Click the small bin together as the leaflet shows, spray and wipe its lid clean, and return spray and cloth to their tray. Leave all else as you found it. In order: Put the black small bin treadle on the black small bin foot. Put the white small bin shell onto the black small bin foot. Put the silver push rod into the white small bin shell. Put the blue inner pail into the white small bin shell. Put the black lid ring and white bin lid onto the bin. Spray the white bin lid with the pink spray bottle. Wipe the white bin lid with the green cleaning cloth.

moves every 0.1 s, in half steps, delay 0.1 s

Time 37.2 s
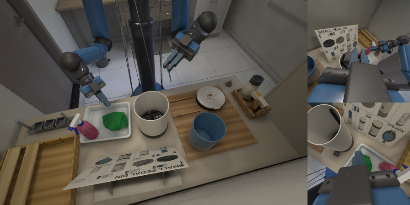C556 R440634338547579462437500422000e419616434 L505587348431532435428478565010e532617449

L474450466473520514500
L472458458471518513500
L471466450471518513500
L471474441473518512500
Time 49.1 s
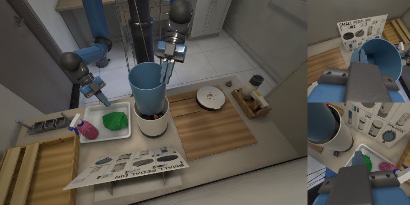C556 R440634338547580462437500422000e419616434 L504595334475567430405498532007e524612431

L498586501
L500588500
L501588502
L501584502
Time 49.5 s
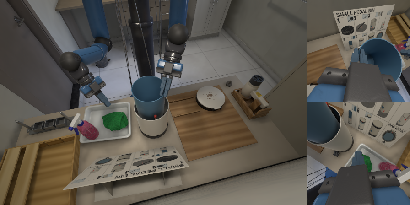C556 R440634338547580462437500422000e419616434 L503614334475567430405498532007e526616443

L499576503
L499564503
L498550501503502501500
L500536500
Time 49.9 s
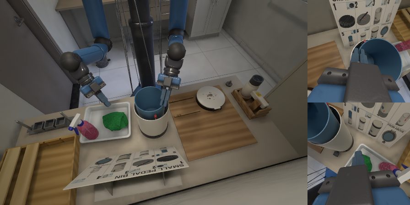C556 R440634338547580462437500422000e419616434 L503631334475567430405498532007e526617450

L500526500
L501516502
L501508502500500500506
hold
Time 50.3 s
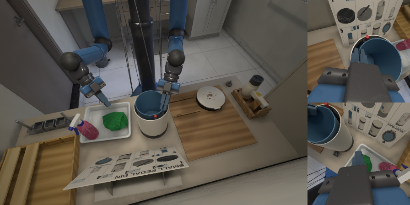C556 R440634338547580462437500422000e419616434 L503638334474567431406498533007e527618452

hold
hold
hold
hold
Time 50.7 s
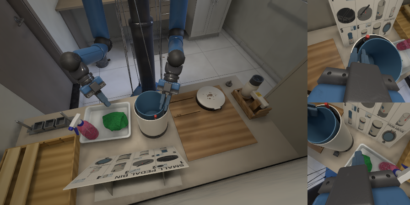C556 R440634338547579462437500422000e419616434 L503638334474567431405498533013e527618452

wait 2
L500476500
L502452499500498500500
L512438497502498499500
L526434495504496500540
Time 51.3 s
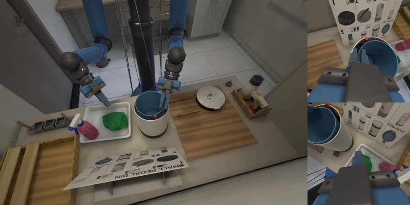C556 R440634338547580462437500422000e419616434 L504633334475567430405498532013e527617450

L547450492509492500540
L564476491514490498540
L581510501519488498540
L591536512522484499540
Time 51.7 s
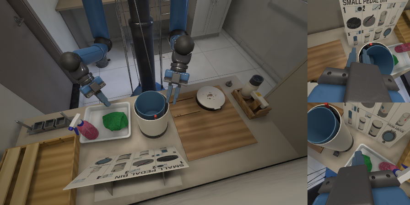C556 R440634338547579462437500422000e419616434 L513623332479572434404496527025e528616443

L590552521522482499540
L587560527521484497532
L582564531521484497500
L580564532519484498500
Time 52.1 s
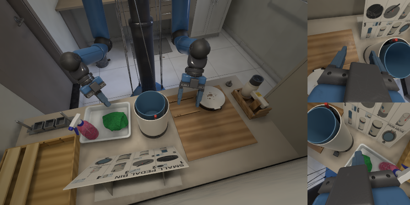C556 R440634338547579462437500422000e419616434 L533633336487582445401493514078e531616442

L580566532519484498500
L578568533521486497500
L578566533521486497500
L578566533519484498500
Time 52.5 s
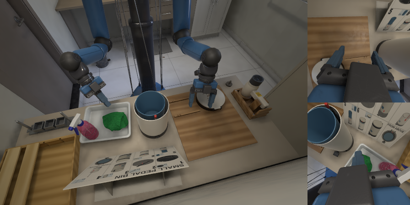C556 R440634338547579462437500422000e419616434 L551649343493590457400493502085e534616443

L576566534519484498500
L576566534521486497500
L578566533521486497500
L577564531519484498500
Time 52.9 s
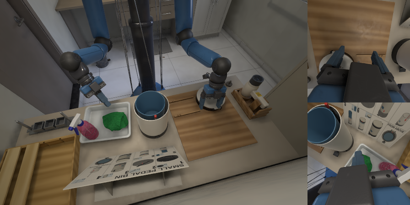C556 R440634338547579462437500422000e419616434 L569664351499596471401495489085e538615441

L570558530519486498500
L561550528516488497500
L547538521512490497500
L531526515508494499500
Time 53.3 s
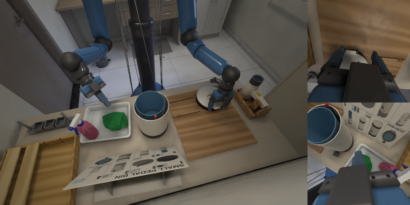C556 R440634338547580462437500422000e419616434 L585677357502599484402499478085e544612436

L517510508
L503502503
hold
hold
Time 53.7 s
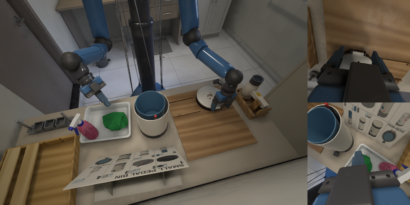C556 R440634338547580462437500422000e419616434 L589681359503599488403500476085e546611434

hold
hold
L500514500
L500528500
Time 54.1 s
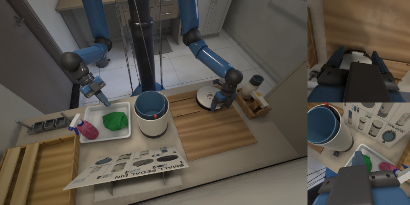C556 R440634338547580462437500422000e419616434 L589681359503599488403500476085e546611434

L500536500
L500536500
L500530500
L498522501500500500460
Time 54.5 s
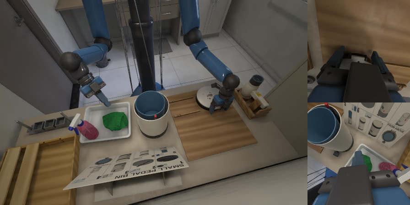C556 R440634338547580462437500422000e419616434 L589689359503599488403500476085e547611433

L498512501500500500460
L500506500500500500460
hold
L500500500500500500460
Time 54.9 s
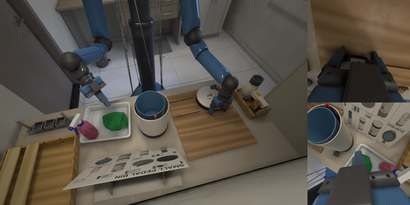C556 R440634338547579462437500422000e419616434 L589692359503599488403500476075e548610432

L500498500500500500460
L500498500500500500490
L501498502500500500490
L499498503500500500490
hold
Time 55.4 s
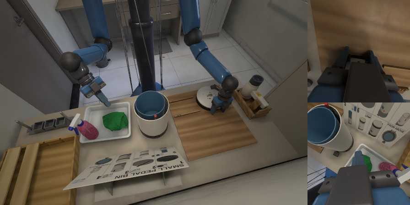C556 R440634338547580462437500422000e419616434 L589692359503599488403500476059e548610432

L500500500
hold
hold
hold
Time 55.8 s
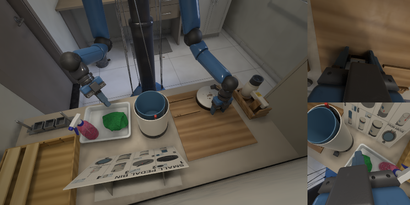C556 R440634338547579462437500422000e419616434 L589692359503599488403500476059e548610432

L500476500
L497450499
L491426491
L486410482
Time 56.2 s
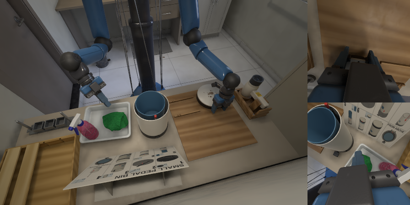C556 R440634338547580462437500422000e419616434 L588685359503599488403500476059e547611433

L476406471
L468410462
L465412456503500501500
L463412457
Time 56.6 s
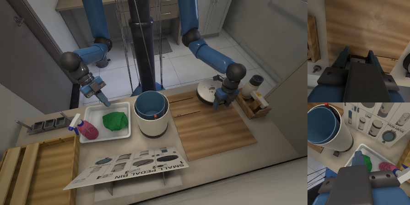C556 R440634338547580462437500422000e419616434 L583664352503599488403500476059e545611431

L461414456
L459418457
L454418457503498501500
L449420455
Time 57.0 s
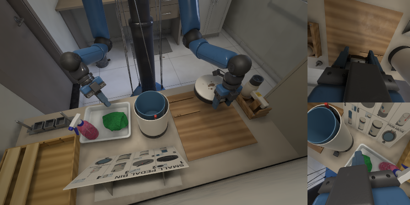C556 R440634338547580462437500422000e419616434 L574645342503599489403500475059e544607423

L446426452
L441432452
L432440452
L426448452
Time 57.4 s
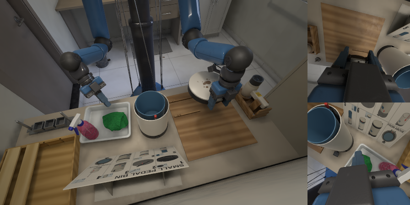C556 R440634338547580462437500422000e419616434 L561629331503599489403500475059e542600411

L420462453501498502500
L413478453
L407492459
L403500465502500499500
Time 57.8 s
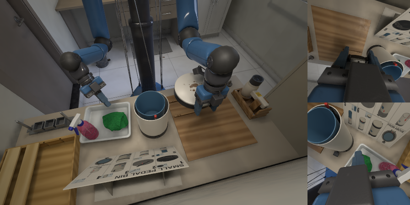C556 R440634338547580462437500422000e419616434 L542622321502599490404500474059e535593402

L402504472
L401508479
L400512488
L402516496501498502500
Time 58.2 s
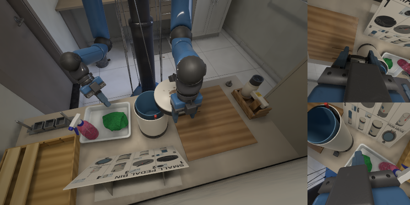C556 R440634338547580462437500422000e419616434 L520624315503600491404501473059e525589397

L409518502
L419518506
L440514507
L461508506
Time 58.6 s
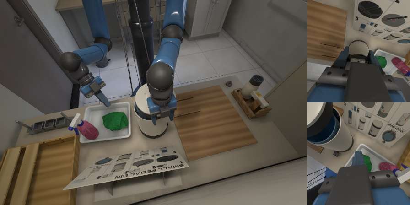C556 R440634338547580462437500422000e419616434 L500628315503600491404500472059e515587397

L482504504
hold
L501498502
hold
